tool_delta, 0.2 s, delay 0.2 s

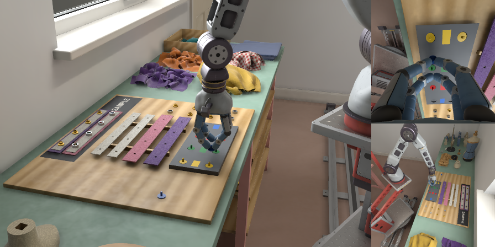R 76 513 1043, 2 100 7, -96 0 29, 4, tips 18 -9 147, 18 11 148, -18 7 147, -18 -6 147. Base. Camera 581, 0 41 91, 100 0 0

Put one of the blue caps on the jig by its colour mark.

R400499507500495500496t500504498i500492497m500495498r500505498 B500500500
